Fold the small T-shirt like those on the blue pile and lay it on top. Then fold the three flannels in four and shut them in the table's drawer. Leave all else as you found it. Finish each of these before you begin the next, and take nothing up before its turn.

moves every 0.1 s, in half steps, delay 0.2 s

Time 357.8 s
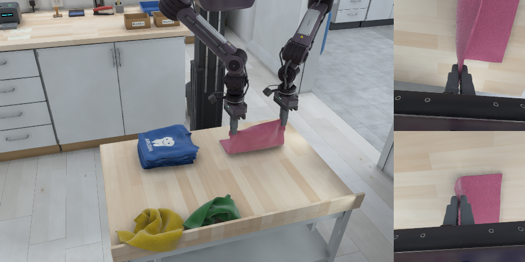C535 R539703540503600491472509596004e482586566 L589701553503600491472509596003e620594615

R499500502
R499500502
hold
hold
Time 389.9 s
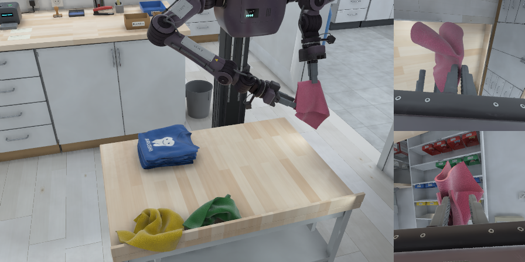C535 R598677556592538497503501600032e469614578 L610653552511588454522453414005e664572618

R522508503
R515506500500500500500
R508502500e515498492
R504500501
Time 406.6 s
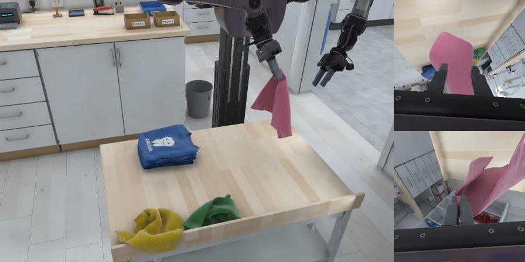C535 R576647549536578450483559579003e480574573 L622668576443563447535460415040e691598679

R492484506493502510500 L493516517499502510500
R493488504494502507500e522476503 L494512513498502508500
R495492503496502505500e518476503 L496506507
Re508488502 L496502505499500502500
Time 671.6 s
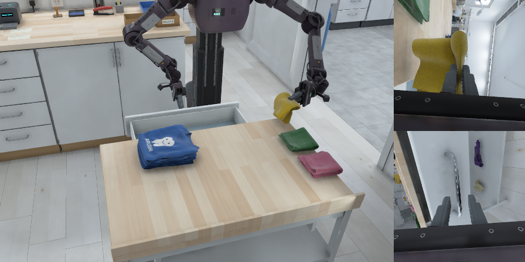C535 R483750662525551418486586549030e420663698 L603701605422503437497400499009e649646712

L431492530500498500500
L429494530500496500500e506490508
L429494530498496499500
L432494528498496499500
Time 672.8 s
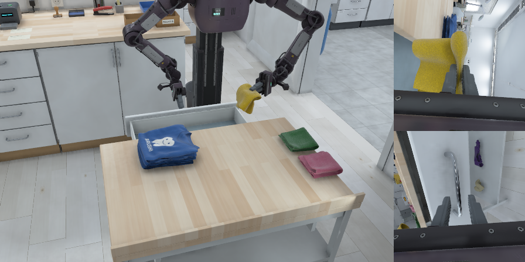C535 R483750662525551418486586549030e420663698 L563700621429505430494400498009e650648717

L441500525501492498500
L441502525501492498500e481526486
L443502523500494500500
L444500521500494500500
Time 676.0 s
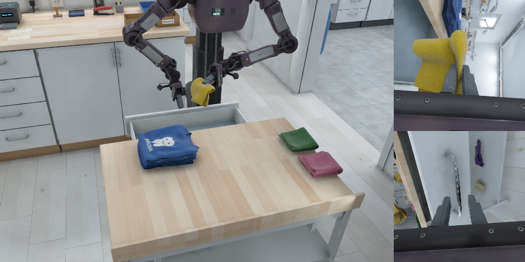C535 R483750662525550417486587548030e420663698 L511702638443511418490401494009e621676709

R505500514500498500500 B508499494
R507498514500498500500 L501500502 B508499493
R506498516500496500500 B509499492
R506498518500496500500 B510499492
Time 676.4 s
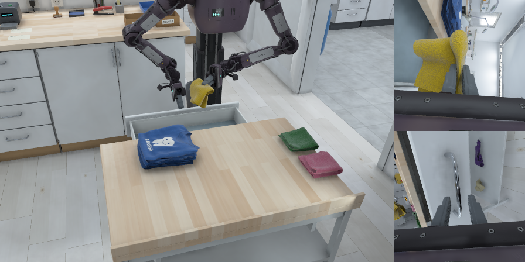C535 R483750662525550417486586548030e420663697 L509702635442511419490401494009e621676704

R506500518500496500500 B511499491
R508500518500496500500 B512499490
R507498520500496500500 B513498489
R507498522500496500500 B514498489
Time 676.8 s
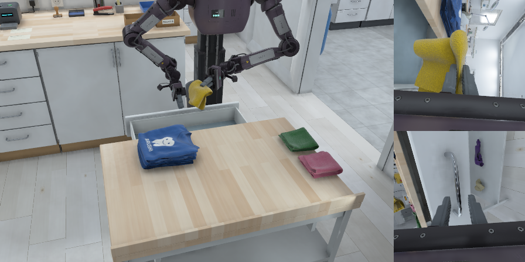C535 R483750662525550417486586548030e420663697 L507702632440511421490401494009e621676697

R507500524500496500500 B514498489
R509500524500494502500 B515498488
R509498524 B515498487
R508498524500496500500 B516498487
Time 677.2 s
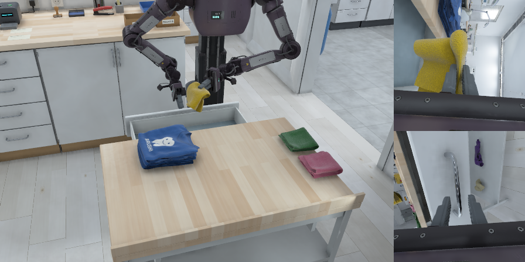C535 R483750662525551418486586549030e420664696 L505702626437511423490401495009e620676687

R507498526500494500500 B516498487
R508500526500494500500 B516498487
R510500528500494500500 B517498486
R510498528500494500500 B517498486
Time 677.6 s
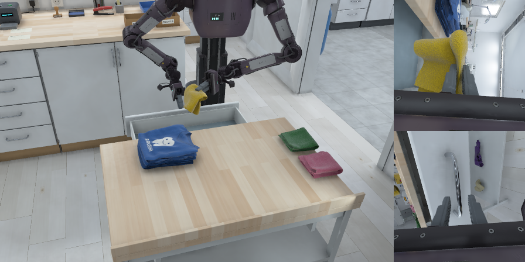C535 R483750662525551418486586549030e420664695 L502702621435511425490401495009e619676679

R511498526500494500500 B517498486
R509500525498494500500 B517498486
R509500527498494500500 B517498486
R509498525500496500500 B516498487
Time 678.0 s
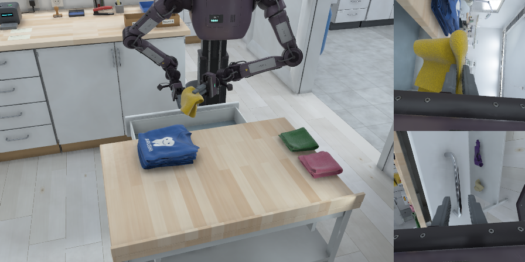C535 R483750662525551418485586549030e420664694 L498702614432511428489401495009e618676668

R510498525500496500500 B516498487
R508500525500494500500 B516498487
R508500525500494500500 B515498488
R509500523500496500500 B514498488
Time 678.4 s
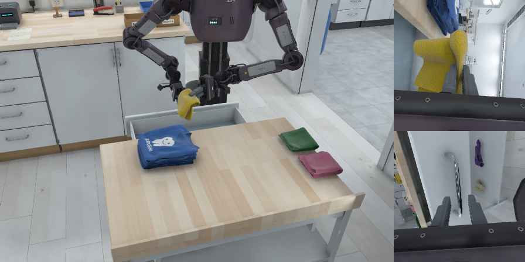C535 R483750661525550417486586548030e420665693 L494702609429511431489401496009e616676657

R509498523500496500500 B514498488
R507498522500496500500 B514498489
R507500520500496500500e504504500 B513498490
R507500518500496500500 B512498490
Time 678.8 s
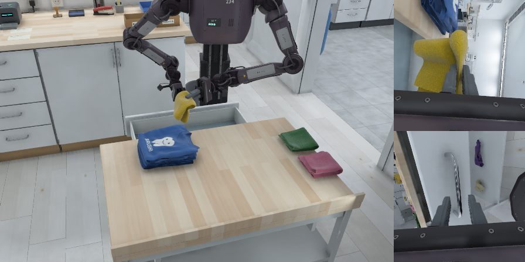C535 R483750661525551417486586549030e421665692 L490702603426511434489401496009e614676645

R506498516500496500500 B511499491
R506498518500496500500 B510499491
R506500516 B509499492
R506500514500498500500 B509499493
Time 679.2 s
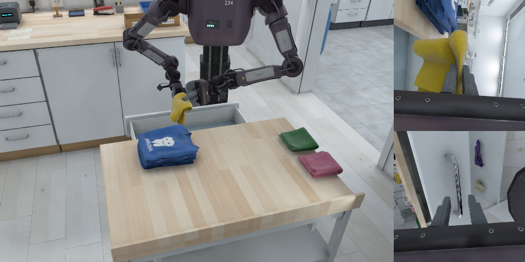C535 R483750661525551418486586549030e421665690 L487702599424511436489401497009e612676639

R506500512500498500500 B508499494
R504500512500498500500 B506499495
R504498510498498500500 B505499496
R504498508 B504500497
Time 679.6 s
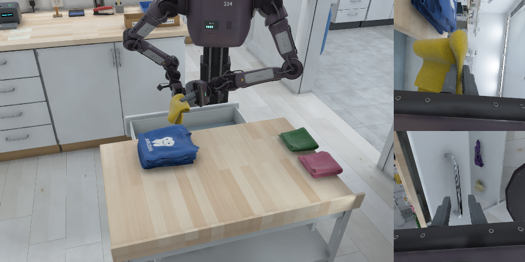C535 R483750661525551418486586549030e421665690 L485702596423511438489401497009e611676633

R502500506500498500500 B503500498
hold
hold
R502498502
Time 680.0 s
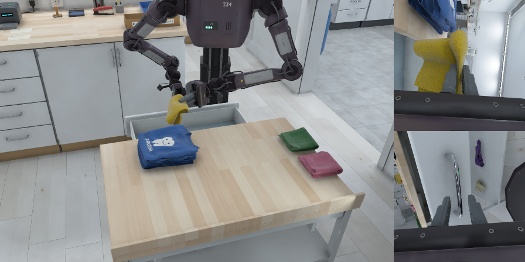C535 R483750661525550417486586548030e421665690 L484702595422511438489401497009e610676631

hold
hold
hold
hold
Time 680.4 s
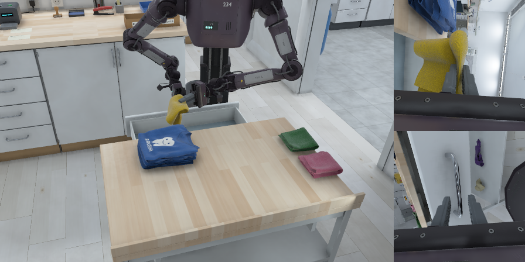C535 R483750661526550417486586548030e421665690 L484702595422511438489401497009e610676631

L494500502
L484504502
L470508501
L460510501
L454514501
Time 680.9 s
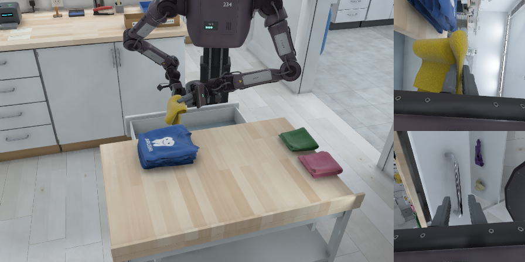C535 R483750661525550417486586548030e421665690 L480703595422510438489401497009e606678631

L452516501
L452516499
L456518497500500498500
L460520497
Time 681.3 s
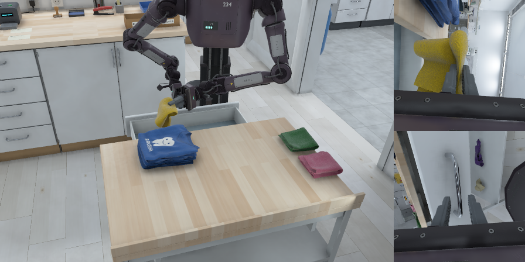C535 R483750661525550417486586548030e421665690 L471706595422510438489401497009e599680631

L462524495
L462526495
L462528493502500498500
L464532493e452502501
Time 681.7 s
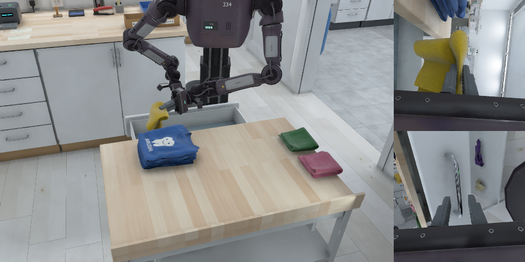C535 R483750661525550417486586548030e421665690 L461711593422511438488401497009e588683633

L468534495
L478532497500500498500
L486532498
L494534500500500496500
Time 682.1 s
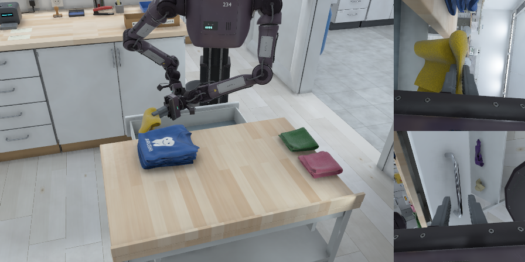C535 R483750661525550417486586548030e421666690 L453719591422512438487401496009e577684634

L500534502502500496500
L502536502502500496500
L502538502502500494500
L502536502502500492500
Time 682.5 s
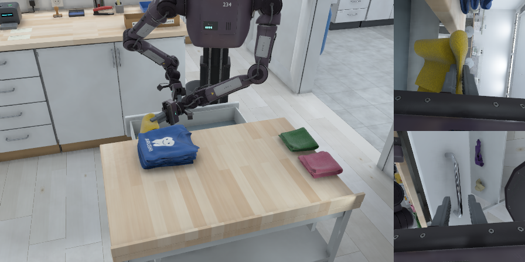C535 R483750661525550417486586548030e421666690 L452726591423514438486401495009e573684636

L502530502502500494500
L502522502502500496500
L502514502502500496500
L502506500
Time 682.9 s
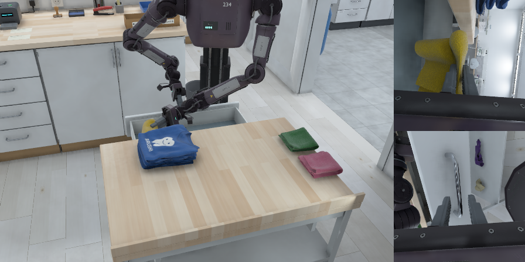C535 R483750661525550417486586548030e421666690 L452734591423518438481402494009e570684638

L502502500500500498500
hold
hold
hold
hold
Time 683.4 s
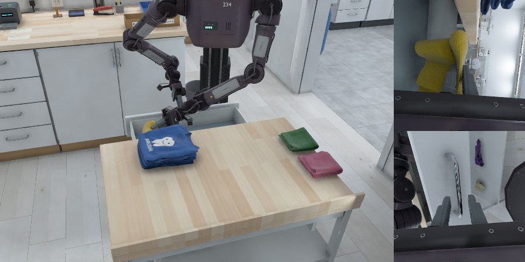C535 R483750661526550417486586548030e421666690 L452735591424519438480402494009e570684638

L502502502
L502506502
L504512504
L508514504
L512512506e504504512
L518510506500500496500e514506512
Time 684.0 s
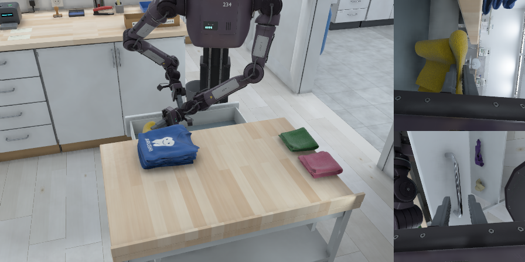C535 R483750661525550417486586548030e421666690 L452737591424519438480402494009e569684639

L526508507500500494500
L530508509502500494500
L532510509502500492500
L530510511502500492500
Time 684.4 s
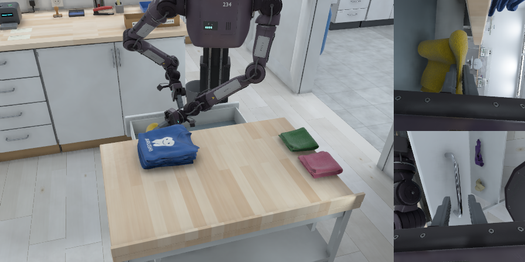C535 R483750661526550417486586548030e421666690 L456739593424521438478403494009e572685641

L528510509504500490500
L526512509504500488500
L526514507504500486500
L524514507506500484500
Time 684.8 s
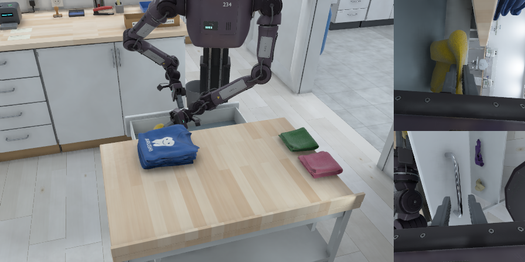C535 R483750661526550417486586548030e421666690 L462742594425527439473404492009e579686640

L524514507506500482500
L522514507504500482500
L522514505506500484500
L522514505506500484500
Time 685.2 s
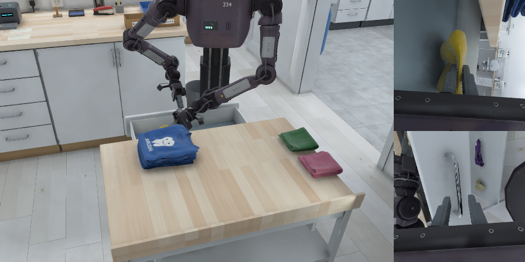C535 R483750661526550417486586548030e421666690 L467745596429537440462408489009e584685639

L522514505506500482500
L520514508506500482500
L518514508506500482500
L518514506504500484500
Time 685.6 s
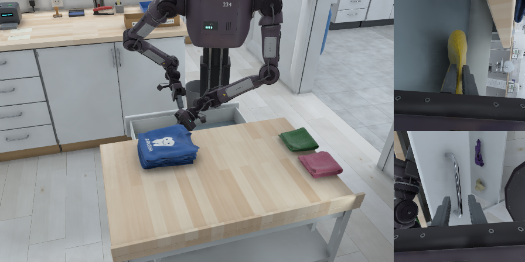C535 R483750661526550417486586548030e421665690 L472748597434548442451414486009e587685639

L514514504504500484500
L514514506506500484500
L512512506506500484500
L512512504504500486500
